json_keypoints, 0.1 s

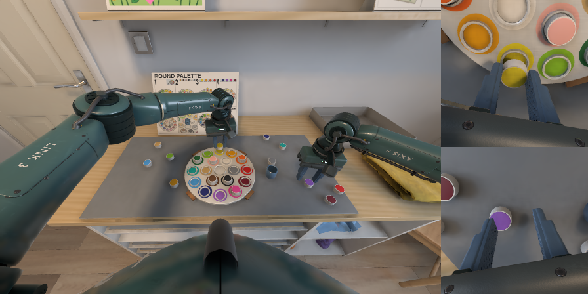R 409 -299 884, -1 1 -100, 17 99 1, 42. L 575 3 887, 9 3 -100, -18 98 1, 28. Base. Head 0 43. Camera 112 0 1307, 73 0 -68, 0 -100 0
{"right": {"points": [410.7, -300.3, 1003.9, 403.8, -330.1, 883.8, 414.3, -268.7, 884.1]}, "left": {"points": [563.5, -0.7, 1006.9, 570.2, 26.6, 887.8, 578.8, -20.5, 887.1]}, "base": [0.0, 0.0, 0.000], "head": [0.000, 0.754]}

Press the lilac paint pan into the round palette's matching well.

{"right": {"points": [413.1, -318.1, 998.8, 406.3, -348.4, 878.7, 416.9, -287.0, 878.8]}, "left": {"points": [563.9, -0.1, 1007.2, 573.1, 13.4, 887.9, 576.7, -6.3, 887.6]}, "head": [-0.003, 0.752]}
